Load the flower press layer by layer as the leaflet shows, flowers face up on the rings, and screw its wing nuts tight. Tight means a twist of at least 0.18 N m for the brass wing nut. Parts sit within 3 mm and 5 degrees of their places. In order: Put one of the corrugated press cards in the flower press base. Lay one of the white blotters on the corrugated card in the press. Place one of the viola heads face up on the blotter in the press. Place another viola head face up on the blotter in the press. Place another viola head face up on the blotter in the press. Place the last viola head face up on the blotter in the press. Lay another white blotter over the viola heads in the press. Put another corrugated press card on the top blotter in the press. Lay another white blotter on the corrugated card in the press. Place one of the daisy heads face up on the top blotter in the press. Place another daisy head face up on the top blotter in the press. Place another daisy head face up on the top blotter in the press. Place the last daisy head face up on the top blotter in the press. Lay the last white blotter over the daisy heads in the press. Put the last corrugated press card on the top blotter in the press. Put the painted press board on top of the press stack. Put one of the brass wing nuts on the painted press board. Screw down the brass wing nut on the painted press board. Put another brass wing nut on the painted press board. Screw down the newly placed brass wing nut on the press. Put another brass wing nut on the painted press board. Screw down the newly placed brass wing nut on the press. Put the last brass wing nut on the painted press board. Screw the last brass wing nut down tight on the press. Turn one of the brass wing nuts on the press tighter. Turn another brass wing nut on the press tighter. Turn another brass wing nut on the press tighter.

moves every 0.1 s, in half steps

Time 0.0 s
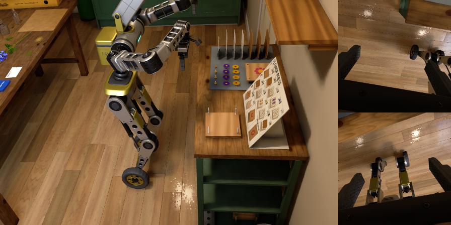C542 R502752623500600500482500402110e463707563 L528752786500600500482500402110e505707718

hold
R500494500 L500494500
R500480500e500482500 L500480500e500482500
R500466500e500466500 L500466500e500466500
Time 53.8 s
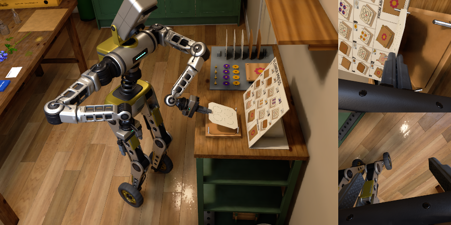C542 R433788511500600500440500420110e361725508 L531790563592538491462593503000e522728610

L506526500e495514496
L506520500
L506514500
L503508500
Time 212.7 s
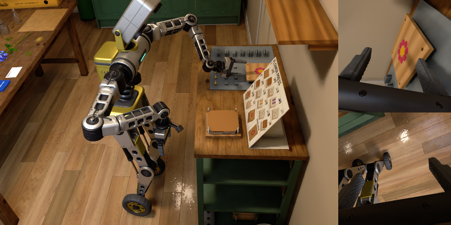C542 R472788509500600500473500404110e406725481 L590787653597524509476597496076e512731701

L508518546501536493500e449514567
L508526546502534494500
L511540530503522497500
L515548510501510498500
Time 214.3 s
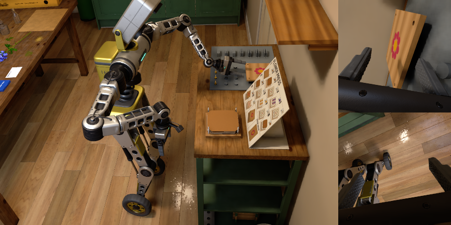C542 R472788509500600500473500404110e406725481 L593797666597520485480598503076e504736711

L500500500
L504502498
L518508497
L532514496
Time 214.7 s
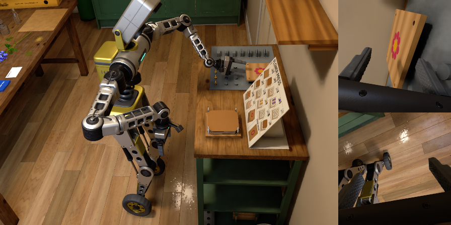C542 R472788509500600500473500404110e406725481 L594798666597520486480598503076e504736710

L538514493
L536510494
L534506494
L531506495
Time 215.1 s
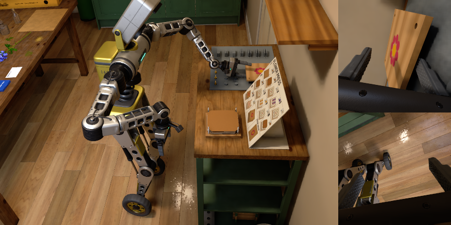C542 R472788509500600500473500404110e406725481 L602800665597520485481598503076e508739705

L518504497
hold
hold
L500500500500500500460
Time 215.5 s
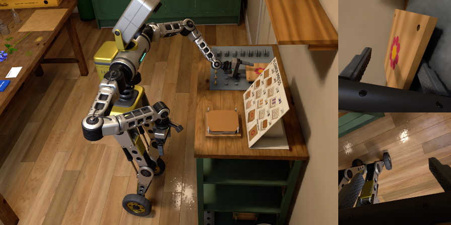C542 R472788509500600500473500404110e406725481 L604801664597520486480598503076e509740703

L500500500500500500460
L500500500500500500460
L500500500500500500460
L500500500500500500465
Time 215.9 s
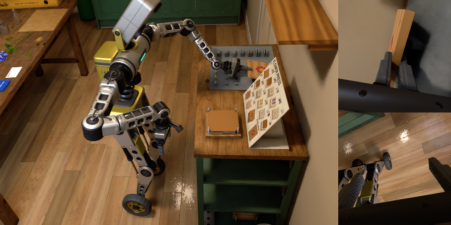C542 R472788509500600500473500404110e406725481 L605801664597520486480598503012e509740703

hold
hold
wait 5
L498470499
L491438498e490458528
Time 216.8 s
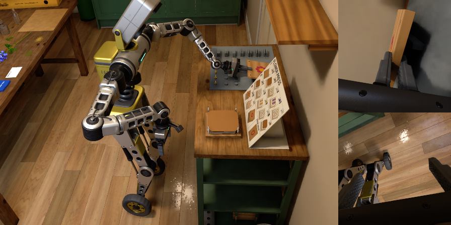C542 R472788509500600500473500404110e406725481 L604800664597521485479598503012e509739704

L467418498500500497500e477450543
L434430494e460462553
L410456492e453482552
L397478491e450496550
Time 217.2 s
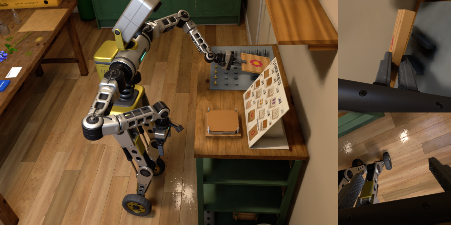C542 R472788509500600500473500404110e406724481 L592786663597521486479598503012e501730714

L391492489e450508544
L391490486e459504533
L393490478
L400494463
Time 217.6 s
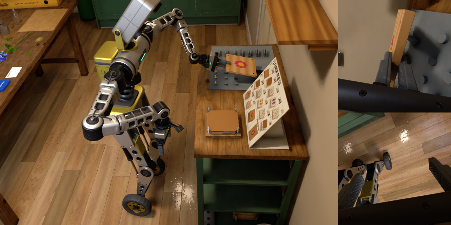C542 R472788509500600500473500404110e406725481 L568784660597521486480598503012e492731722

L421500436500500494500
L443502412
L459504397500500494500e574542422
L464506394500500494500e575546406
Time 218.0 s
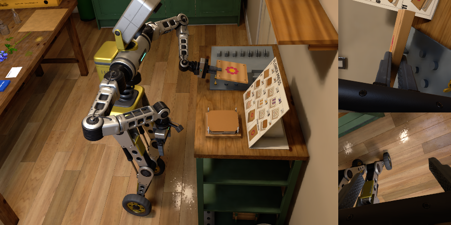C542 R472788509500600500473500404110e406725481 L554785643597518486482598503012e502738712

L466506392498500493500e564552397
L466504392498500493500e551554394
L464504394e538552390
L464504394500502494500e526548389
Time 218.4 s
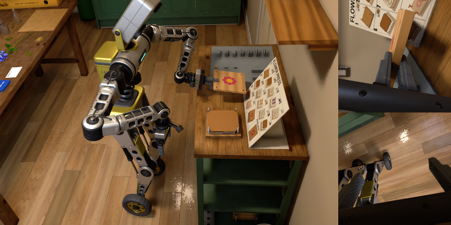C542 R472788509500600500473500404110e406725481 L547786619598515487485599502012e514749689

L466504395498502493500e515546387
L467506393498500493500e504546388
L467506393500500494500e495540388
L466504395e487532392
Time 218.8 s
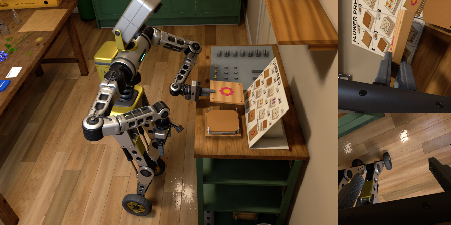C542 R472788509500600500473500404110e406725481 L540788596599511488489599501012e516759665

L465504396500500494500e477528394
L466504395e469524395
L466504395500500494500e462520397
L468508399e457516403
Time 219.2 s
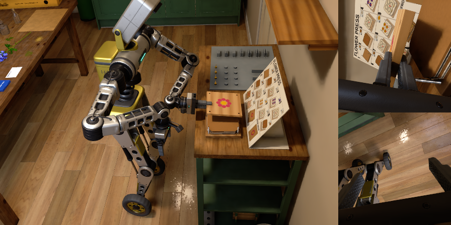C542 R472788509500600500473500404110e406725481 L533789573599508489492600501012e509764642

L474520423498502496500
L483530452500502497500
L493522478
L498508493
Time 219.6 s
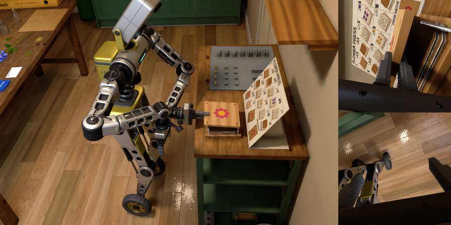C542 R472788509500600500473500404110e406725481 L529794561599507488493600501012e502767631

hold
L502500501500500497500
hold
hold
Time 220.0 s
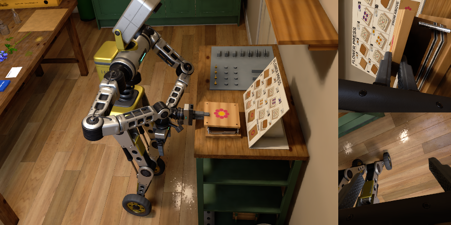C542 R472788509500600500473500404110e406725481 L529794561599507488493600501012e502767631

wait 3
L499496502
hold
L500498500
hold
hold
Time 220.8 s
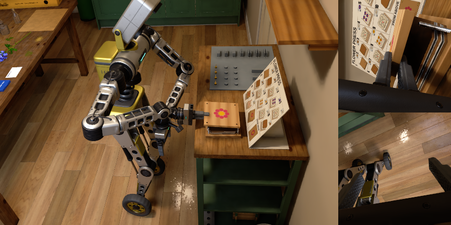C542 R472788509500600500473500404110e406725481 L529794561599507488493600501012e502767631

L505494494500498497500
L510492488500496497500
L509492489
hold
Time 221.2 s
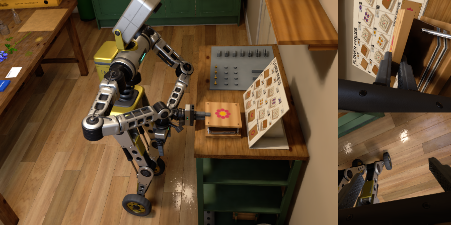C542 R472788509500600500473500404110e406725481 L530793559599506490494600500012e501767629

hold
L499498502500500497500
L499500502
L500504503
L500508503501502498500
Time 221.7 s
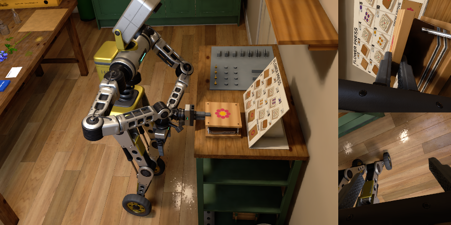C542 R472788509500600500473500404110e406725481 L530793560599506490494600500012e501767629

L500510503
L500510500
L500510500
L500510500
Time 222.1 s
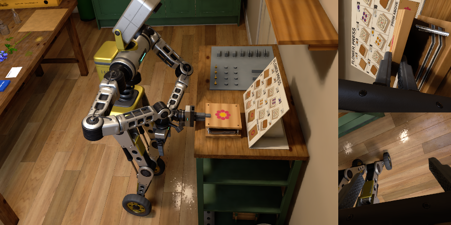C542 R472788509500600500473500404110e406725481 L530795560599506489494600501012e501768629

L500510500
L500510500
L500510500
L500510500
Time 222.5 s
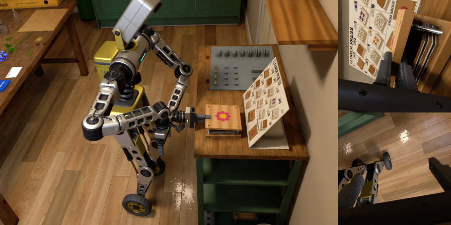C542 R472788509500600500473500404110e406725481 L531798560599506489494600501012e500769629

hold
hold
hold
L499498502500500500510
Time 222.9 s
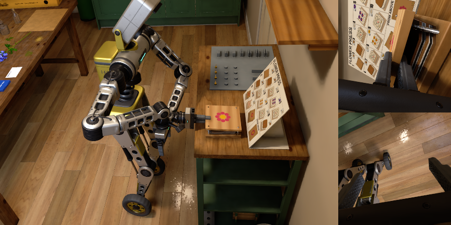C542 R472788509500600500473500404110e406725481 L530799560599506489494600501012e499770629

L499500502500500500504
L500500500
L500500500
hold
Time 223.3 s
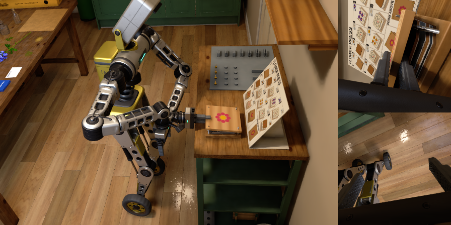C542 R472788509500600500473500404110e406725481 L530799560599506489494600501016e499770629

hold
L493500502
L482500503
L472500502e487514502
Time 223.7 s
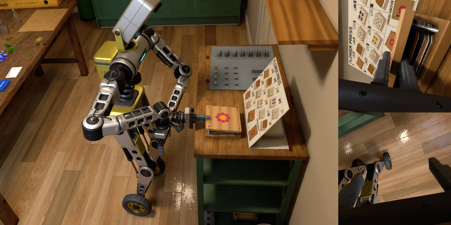C542 R472788509500600500473500404110e406725481 L529799560599506489494600501016e499770629

L469498503e482524506
L469500503e481524507
L472500502e483520504
L479498503e487512502
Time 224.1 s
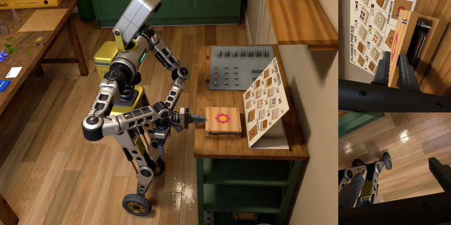C542 R472788509500600500473500404110e406725481 L523799561599506489494600501016e495775631

L490500502
hold
hold
hold
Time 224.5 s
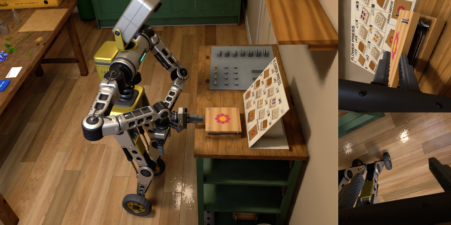C542 R472788509500600500473500404110e406725481 L521799561599506489494600501016e494775631

L500470500e502504507
L500440500e504506514
L500430500e500508516
L500438500e495510512
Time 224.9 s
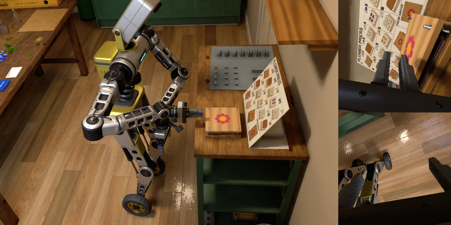C542 R472788509500600500473500404110e406725481 L521787561599506489494600501016e495776633

L500462500e495508506
hold
L500498500
hold
B500500499
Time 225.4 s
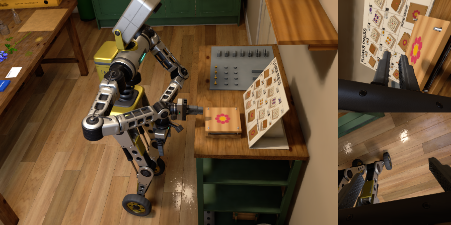C542 R472788509500600500473500404110e406725481 L521784561599506489494600501016e494777634

B504500490
B510500474
B517499457
R500502497 L500502497 B522499444
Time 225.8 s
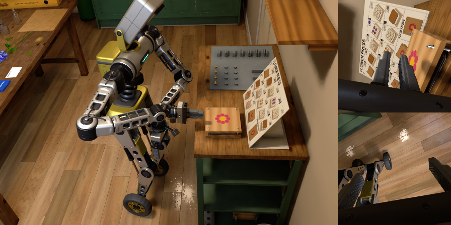C542 R467788503500600500464500407110e401725481 L521784551598506480494600501016e499777628

B525499437
R497500500 B525499436
L500500500 B523499443
R500500500 B518499455
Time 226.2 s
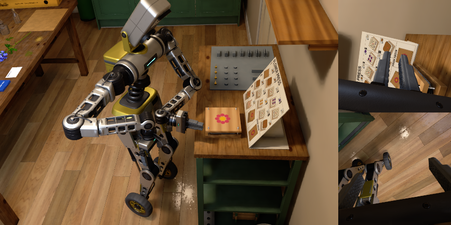C542 R456788493500600500448500415110e386725484 L518784530592506462495600502016e511777609

B511499471
B504499488
R502498501 L500498503
hold
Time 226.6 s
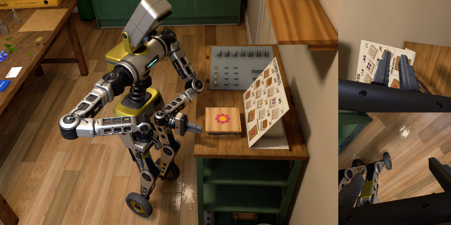C542 R454788492500600500445500416110e383725485 L517784526591506459495600502016e513777603

hold
hold
L503500503502500501524
L524500521505500507500e513514532
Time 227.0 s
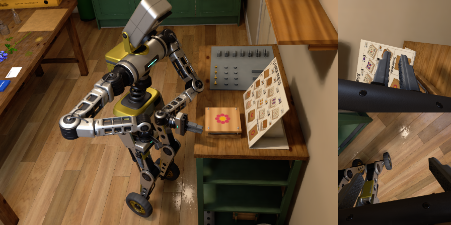C542 R454788492500600500445500416110e383725485 L518784527591507459494600503030e513777604

L550500540507500514500e522528563
L571502558510500519500e524534589
L581500569513500522500e529524596
L583500575515502523500
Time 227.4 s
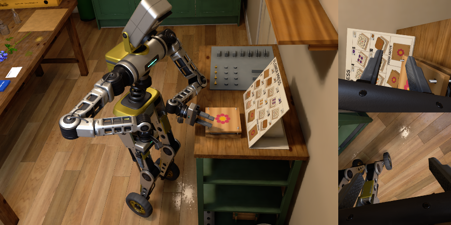C542 R454788492500600500445500416110e383725485 L533784540588524460479597512040e519783621

L582502577515502526500
L579504580516500527500
L574504583516500527500
L568504587516500527500
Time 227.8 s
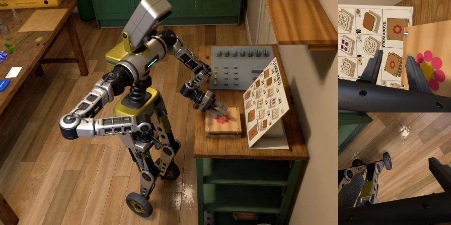C542 R454788492500600500445500416110e383725485 L550785558581546463460589523040e528780641

L561506591516500527500e535464592
L555510596517502530500
L549510600518502531500
L540512605518502531500
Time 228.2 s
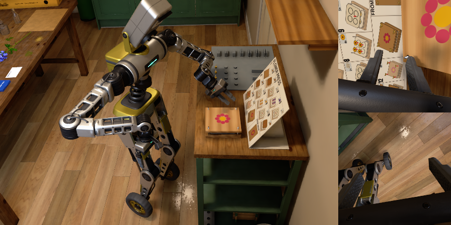C542 R454788492500600500445500416110e383725485 L561786579568567470442574535040e534771662

L532514608518502534500
L521516612518502534500
L511518611518504534500
L501520613518504534500
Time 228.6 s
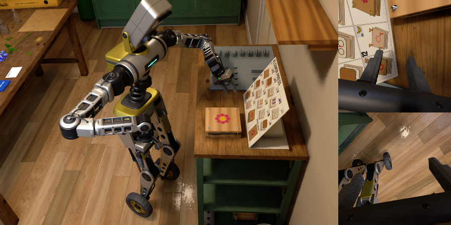C542 R454788492500600500445500416110e383725485 L565790603548585479427552545040e533756684

L492520614517504533500
L482520614517504533500
L474522614517502533500
L467522611515502531500
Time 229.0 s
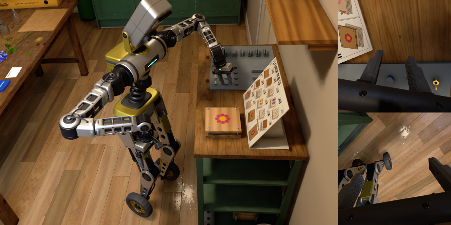C542 R454788492500600500445500416110e383725485 L560794628525596489419528552040e526733701

L461522608515504531500
L455522609515504531500
L453524602512502529500e469414503
L464534577509502521500
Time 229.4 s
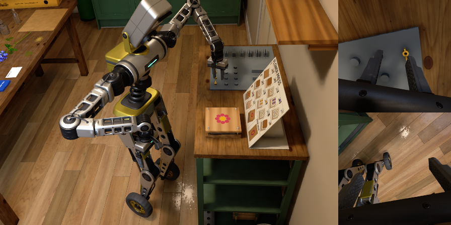C542 R454788492500600500445500416110e383725485 L551800650504600498417505555040e518708705

L478542547507502514500
L489530522
hold
hold
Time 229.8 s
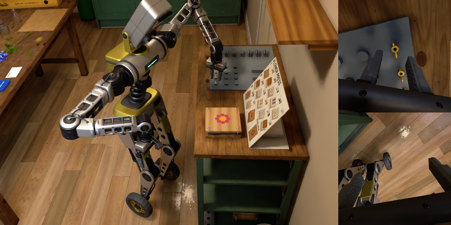C542 R454788492500600500445500416110e383725485 L549805654500600500417500556040e518707704

hold
L498518496500494500486
L496534492500490500500
L497538495500492500500
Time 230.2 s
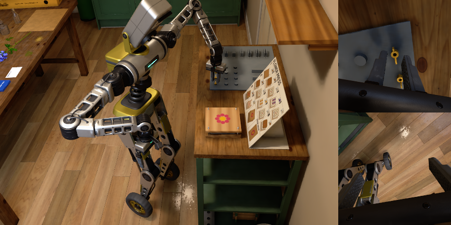C542 R454788492500600500445500416110e383725485 L548808653500600500415500553026e520711704

L500532500
L500520500
hold
hold
hold
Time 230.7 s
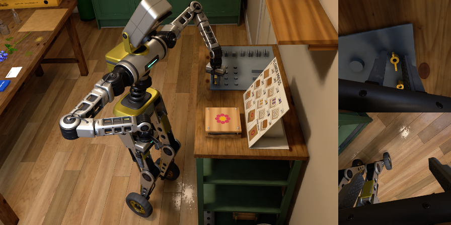C542 R454788492500600500445500416110e383725485 L548813653500600500414500551026e521715704

L502500501500500500474
hold
L500500500
hold
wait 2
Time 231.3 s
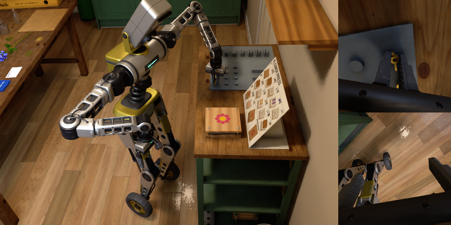C542 R454788492500600500445500416110e383725485 L548813653500600500414500551013e521715704

L500466497500498500500
L499434492500490500500
L491426464500466500500
L485438435502442501500
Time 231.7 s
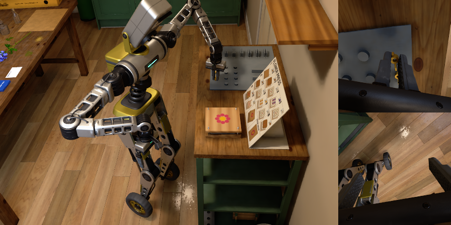C542 R454788492500600500445500416110e383725485 L548802650500600500409500541013e519709705

L482462414502424501500
L479484404500412500500
L478494400498404499500e543662455
L477494397500402500500e546658424
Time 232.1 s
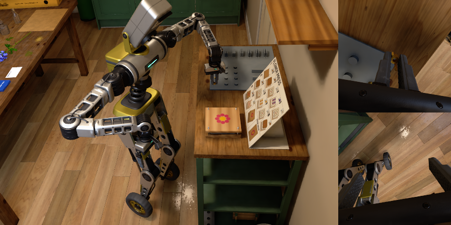C542 R454788492500600500445500416110e383725485 L543796630500600500402500479013e526735700

L477494394500402500500e544640398
L477494394500402500500e546600390
L476494393500402500500e552548389
L477494394500402500500e556508393
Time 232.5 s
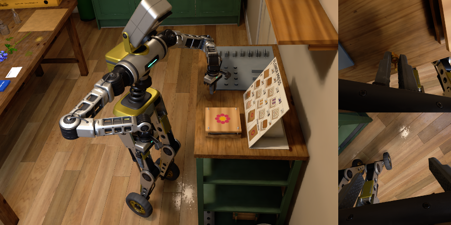C542 R454788492500600500445500416110e383725485 L538795607500600501441500419013e537757677

L476494396497402500500e551486396
L476494396497402500500e547472398
L476492396499402502500e538468393
L476492396499402502500e525474393
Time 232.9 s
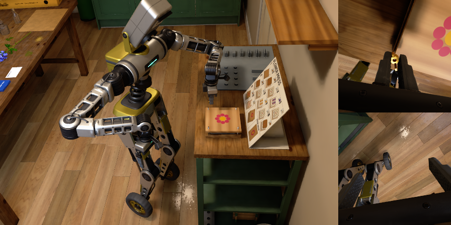C542 R454788492500600500445500416110e383725485 L534793584500600501509501400013e547752654

L477494397498402499500e508490391
L477494397498402499500e492506391
L477492394497402500500e481512392
L477494397497404500500e472516397
